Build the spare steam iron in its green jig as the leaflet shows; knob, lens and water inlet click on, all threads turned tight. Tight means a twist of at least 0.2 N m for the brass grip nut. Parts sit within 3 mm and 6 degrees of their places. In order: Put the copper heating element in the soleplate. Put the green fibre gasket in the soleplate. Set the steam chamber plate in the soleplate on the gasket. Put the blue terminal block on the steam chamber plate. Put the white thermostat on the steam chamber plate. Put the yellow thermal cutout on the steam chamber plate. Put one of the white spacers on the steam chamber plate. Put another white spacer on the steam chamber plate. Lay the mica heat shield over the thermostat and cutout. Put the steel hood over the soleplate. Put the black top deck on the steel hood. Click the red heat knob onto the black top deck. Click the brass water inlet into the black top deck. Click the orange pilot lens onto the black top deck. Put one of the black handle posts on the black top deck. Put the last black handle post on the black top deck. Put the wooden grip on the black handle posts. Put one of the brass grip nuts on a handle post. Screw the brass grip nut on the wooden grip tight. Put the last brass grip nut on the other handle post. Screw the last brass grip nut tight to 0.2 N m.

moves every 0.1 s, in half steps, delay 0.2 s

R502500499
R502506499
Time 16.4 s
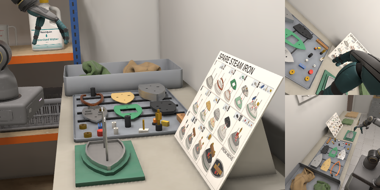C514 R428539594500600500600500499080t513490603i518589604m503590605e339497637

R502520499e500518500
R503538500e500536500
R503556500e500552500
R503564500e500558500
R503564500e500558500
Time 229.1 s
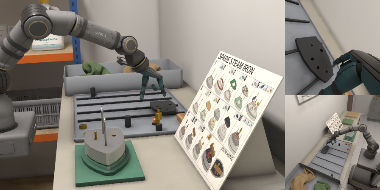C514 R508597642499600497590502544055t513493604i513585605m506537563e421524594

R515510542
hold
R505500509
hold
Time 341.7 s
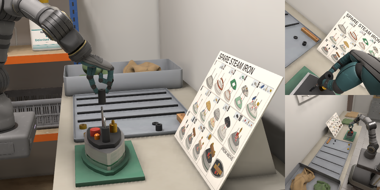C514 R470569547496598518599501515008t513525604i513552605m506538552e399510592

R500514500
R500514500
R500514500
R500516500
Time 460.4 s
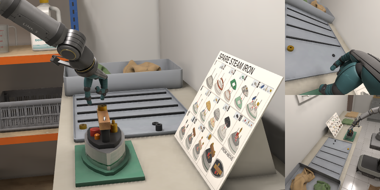C514 R463580566492599513562495579025t513513604i513565605m505537562e392495510

R455562624489490493500
R455564627492492493500
R457564623492492493500
R458558612493494495500
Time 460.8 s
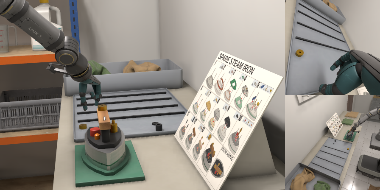C514 R457589585496600505556498583025t513513604i513565605m505537562e396496519

R464550597493494495500
R471538573496496495500
R481526553
R488516530499498498500
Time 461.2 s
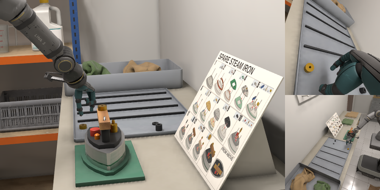C514 R451598602499600501553500585025t513513604i513565605m505537562e400500532

hold
R498502504
hold
hold
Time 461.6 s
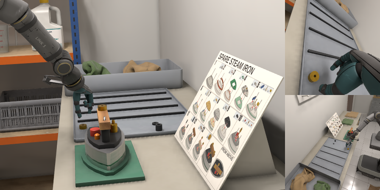C514 R449601608500600500552500585025t513513604i513565605m505537562e400502539

hold
R498506501
R497516505
R492532509
R490544513
R489548511
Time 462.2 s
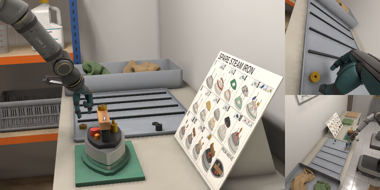C514 R448602608500600500552500586025t513513604i513565605m505537562e400502539

R492546509
R495534504
R498524501
hold
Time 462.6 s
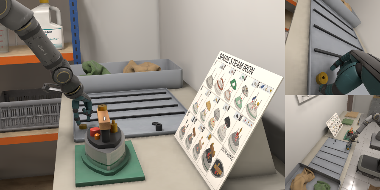C514 R447610610500600500552500586025t513513604i513565605m505537562e404507542

hold
hold
hold
Rt500505500i500495500
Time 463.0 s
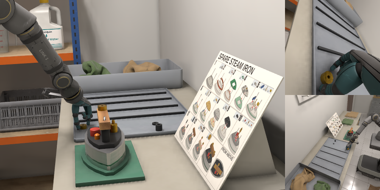C514 R446612610500600500552500586025t513513604i513565605m505537562e405508542

hold
Rt500505500
Rt500504500i500496500
hold
Rt500503500i500497500
Rt500503500i500496500
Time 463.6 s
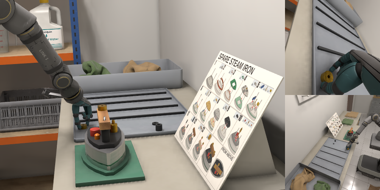C514 R446612610500600500552500586015t513520604i513558605m505537562e405508542

Rt500503500
Rt499499500i500501500
Rt500505499i501495499m500500499
Rt501511497i502490497m500500497
Rt501514496i502486496
Rm500500497
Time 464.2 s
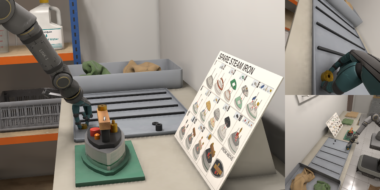C514 R446612610500600500552500586013t513521604i513557605m505537562e405508542

Rt501513497m500500497
hold
Rm500500497
hold
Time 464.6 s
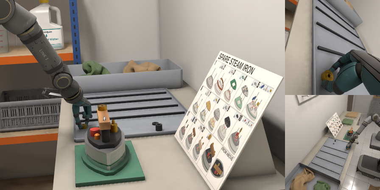C514 R446612610500600500552500586011t513523604i513556605m505537558e405508542

hold
R501486494m500500498
R504470486500498500500
R510452467500494500500
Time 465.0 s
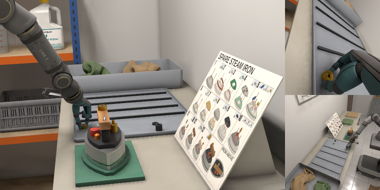C514 R446612610500600500552500586011t513523604i513556605m505537555e405508542

R517440444500490500500t502513496m500501499
R526432416500488500500t502511497i501490497m500501499
R534426397500486500500t502509498i501491498
R538426383500484500500t502511497i501489497
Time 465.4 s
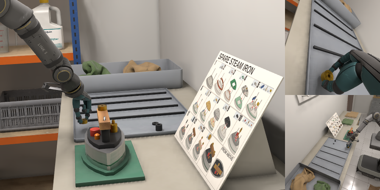C514 R449604603500600500548500588011t513523604i513556605m505538553e403503534

R539426378500484500500t502512497i502488497
R538426376500484500500t502513496i502487496e468476414
R539426375500484500500t502514496i502486496e463478427
R539426375501484502500
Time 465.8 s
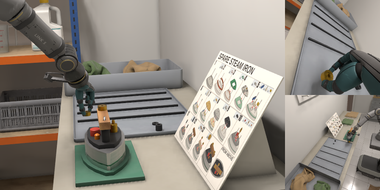C514 R455592585501600500541500591011t513523604i514556605m505538553e400498518

R539428375501484502500
R539432372500484503500
R539436372498484501500
R541442368498484501500
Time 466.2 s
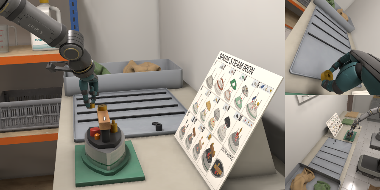C514 R461581566500600501533499595011t513523604i513555605m505538553e394496508

R542450365500482500500
R542462363500480500500
R542476363500478500500
R539490375498480501500
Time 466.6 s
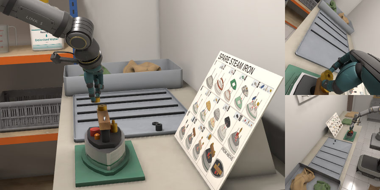C514 R466573547500600500525500597011t513523604i513555605m505538553e393496504

R534502392498484501500
R527512421498488501500
R518518445500492500500t501509498i500491498
R509516470500494500500t501505499i500494499
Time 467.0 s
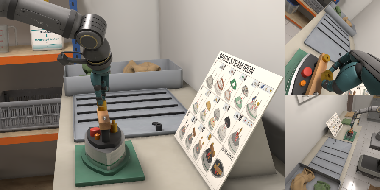C514 R473571527500600500514500599011t513523604i513555605m505538553e397503495

hold
Rm500500501
hold
hold
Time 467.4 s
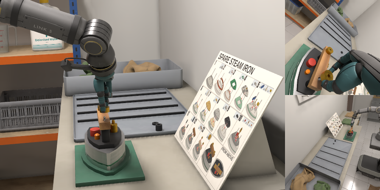C514 R474574523500600500511500599012t514522604i513556605m505538553e399505493

R501506502t500507498i501493498
R500512503502502499500i501492498
R498516501t500508498m500500499
R498514501503502498500t501509498i501492498
R500512500i501491498
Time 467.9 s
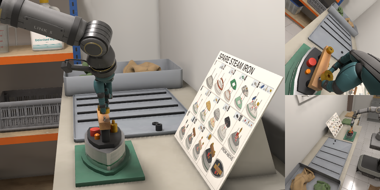C514 R474575523500600500511500599012t513522604i513556605m505538554e399505493

R500510500
R500510500t501510498
R500510500i502490497
R500510500
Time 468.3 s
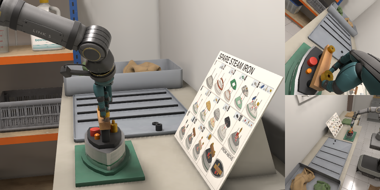C514 R474577523501600501512498599012t513522604i512556605m505538553e399506493

R500510500
hold
R500504500t501508498i501494498
Rt501510498i501492498
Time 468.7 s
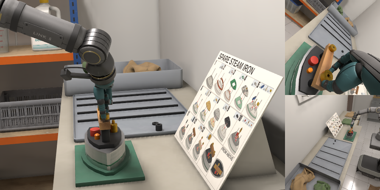C514 R474578523501600502512498599011t513522604i513555605m505538553e400506492

Rt501511498i501490498
Rt501513497i501489497
Rt502514496i502487496
R500502500500504500500t501515496
R500502500498510501500
R500502500498520501500t501514496
R498502501497530502500
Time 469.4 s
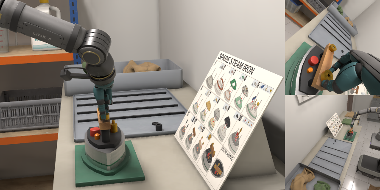C514 R474578523501600501514498599011t513523604i513555605m505538553e399506492

R498502501498546501500
R498502501498564501500
R500502500500580500500
R500502500500594500500
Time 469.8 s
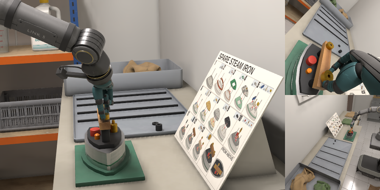C514 R474578523500600500534500594011t511523604i513554605m505538553e395502494

R500502500500596500500t505514496i501489497
R500502500500592500500
R500502500500580500500
R500502500500568500500
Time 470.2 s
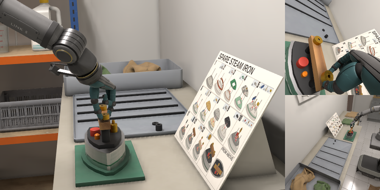C514 R474578523500600500571500571011t511523604i513554605m505538553e389496499

R500502500500556500500
R500502500500550500500
R500502500500546500500
R498502501500546500500
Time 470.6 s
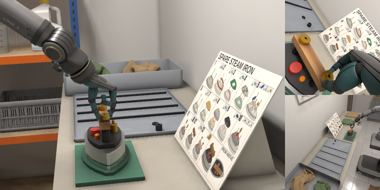C514 R474579523500600500593500537010t512523604i513554605m505538553e384491509

R498502501500546500500
R500502503500546500500
R500502503500546500500
R501502502500548500500
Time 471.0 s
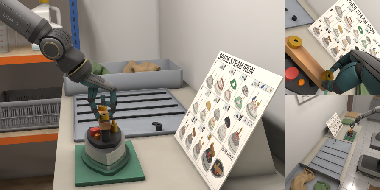C514 R473579523500600500599500513010t512523604i513555605m505538553e382489516

R501502502500552500500
R501502502500560500500
R500502503500568500500
R501502502500580500500
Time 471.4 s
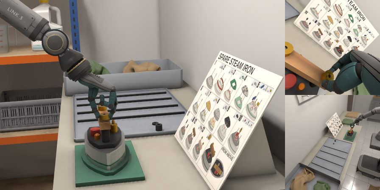C514 R473579523500600500600500490010t512523604i513555605m505538553e382489521

R501502502499592498500
R503502500499604498500
R503502500497618500500
R503500500497628500500
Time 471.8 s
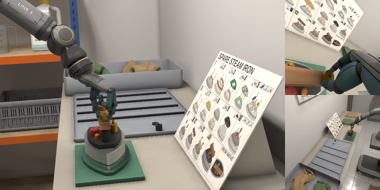C514 R473579523500600501583501444010t513524604i513555605m505538553e384491531

R501500502497638500500
R501502502499642498500
R501502502500644500500
R501502502500642500500
